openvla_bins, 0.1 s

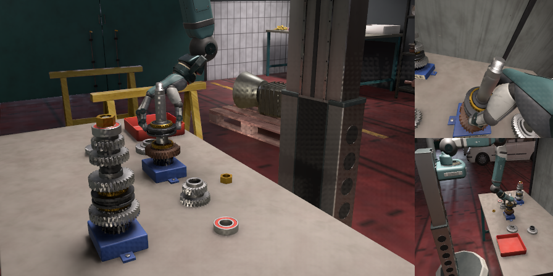R -117 -33 1025, 3 99 -11, -100 3 -3, 68, tips 13 5 124, 21 88 126, 3 89 126. Base. Camera 1201, -2 -95 -31

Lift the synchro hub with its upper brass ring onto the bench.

128 118 126 128 128 128 141 128 128 128 128 128 128 128 128 128 128 128 128
